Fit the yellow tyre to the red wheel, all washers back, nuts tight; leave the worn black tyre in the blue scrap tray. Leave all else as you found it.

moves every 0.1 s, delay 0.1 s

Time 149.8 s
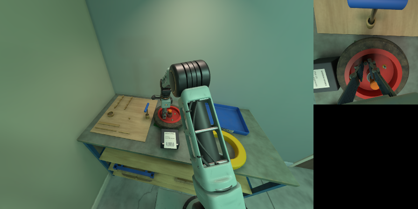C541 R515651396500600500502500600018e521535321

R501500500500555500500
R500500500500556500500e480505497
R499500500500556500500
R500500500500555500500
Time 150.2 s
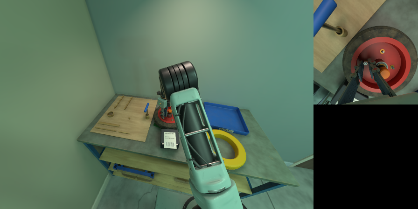C541 R515651396500600500576500565018e514536320

R500500500500556500500
R500500500500556501500
R500500500500555501500e483507498
R501500500500555500500
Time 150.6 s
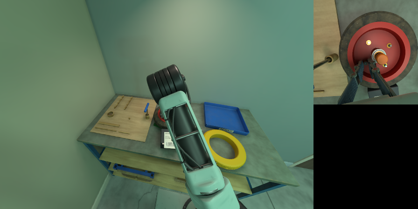C541 R515651396500600500599500488018e507539320

R499501500500556500500
R500501500500556500500
R500500500500555500500
R500500500501555500500e484510497
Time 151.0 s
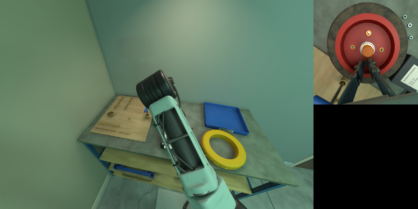C541 R515652396500600500557500418018e500543319

R500500500501556500500
R500500499500555501500
R500500500500552501500e487512499
R500500500500533500500
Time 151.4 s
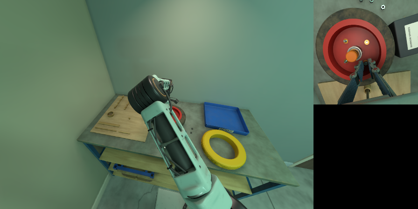C541 R515651396500600500479500402018e494547318

R499501500500512499500
R501500500
R501500500500500500500
R500500500500500500496
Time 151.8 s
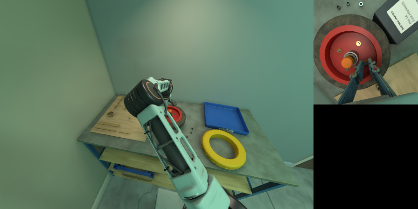C541 R515652396500600500451500413018e491549318

R500500500500499500500
R500500500500494500482
R500500500500475500500
R500500500500456500500
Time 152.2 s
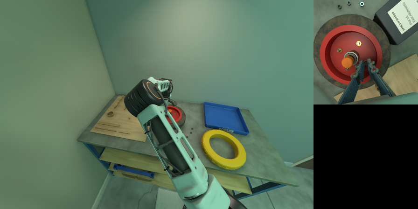C541 R515652396500600500454500411013e492549318

R500500500500447500500
R500500500499445500500e513490502
R500500500499446499500
R500500500500445499500
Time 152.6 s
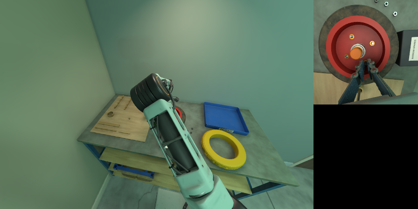C541 R515652396500600500524500403012e497545318

R500500500500445500500
R500500500499445500500e515493502
R500500500499445499500
R500500500500445499500
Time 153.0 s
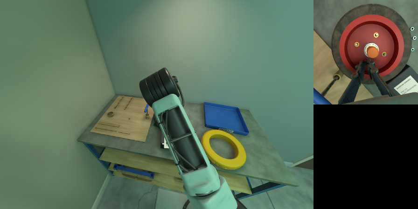C541 R515652396500600500588500452012e503541319

R500500500500445500500
R500500500500445500500e514495502
R500500500500445499500
R500500500500445499500
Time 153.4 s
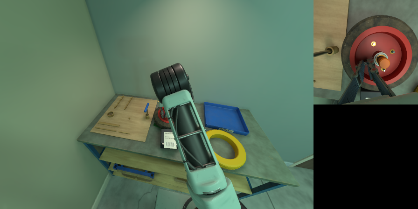C541 R515651396500600501595500532012e510537320

R500500500500446499500
R500500500500445499500
R500500500500445499500
R500500500500445500500e514498503
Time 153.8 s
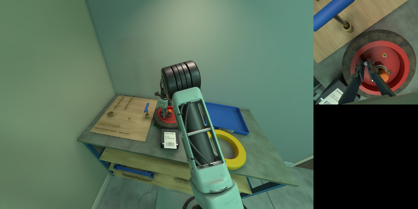C541 R515651396500600501542500591012e517535321

R500500500500445500500
R500500500500445499500
R500500500500445499500
R500500500500445499500
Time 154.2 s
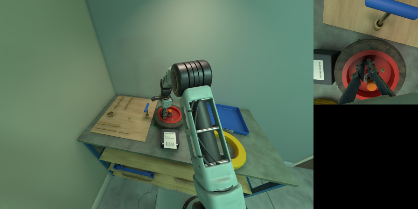C541 R515651396500600500461500592012e524535322

R500500500500445499500
R500500500500449500500e513500502
R500498500500468500500
R500496500500489500500
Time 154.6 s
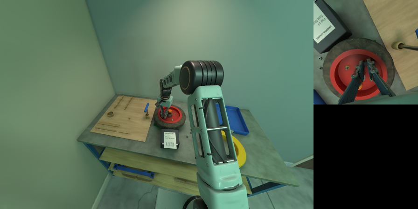C541 R515651396500600501407500536012e531535323

hold
hold
hold
R500487500500508500500
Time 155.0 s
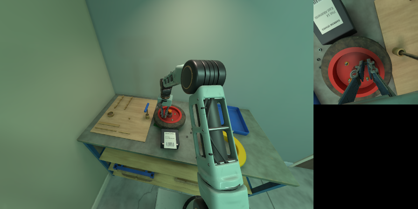C541 R515650396500600501404500526012e532534323

R502474498500517500500
R511475488500530500500
R522484476499542500500
R529493468500547501500
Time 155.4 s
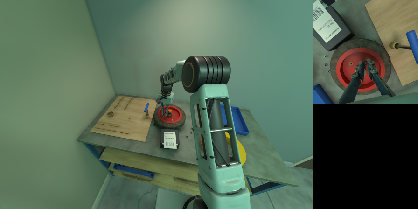C541 R517642394500600501413500550012e531529318

R533497464500549500500
R535500462499549500500
R535500462499549500500e499484477
R535500462499549500500e499485477
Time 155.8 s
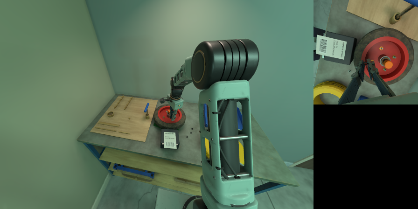C541 R531641379500600501468499595012e533520307

R535500462499550500500e501487478
R534502464499549500500e503489482
R531506467499548500500e502492486
R526514472499549500500e499497495
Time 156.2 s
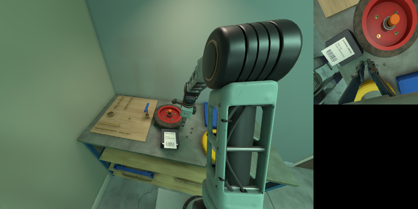C541 R545641363500600501540499592012e533513297

R519522479500549500500e496503506
R512533488500548500500e492511519
R506541494500548500500
R502543498500545500500
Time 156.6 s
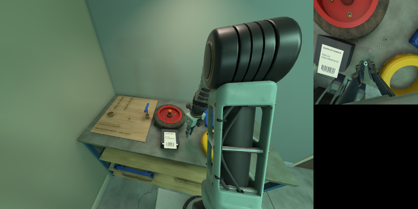C541 R554650353500600501591500541012e532515299

R501540499500539500500
R501529499500525500500
R500517500501512500500
R500508500
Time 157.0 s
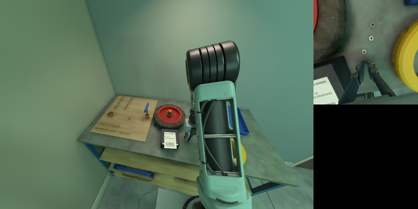C541 R555667352500600500599500487012e529524311

R499503500500500500510
R500501500500500500509
hold
hold
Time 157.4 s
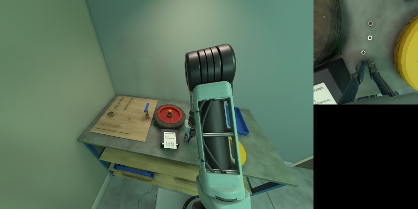C541 R555669353500600500599500483018e529525313

hold
hold
R500488500500505500504
R499472500500514500500
R497458502500527500500
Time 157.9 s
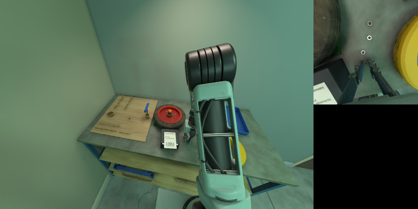C541 R555667352500600500598500480022e528524311

R493453505500538501500
R482461514500544501500e471494480
R471473523500547500500e464505492
R462484530499545500500
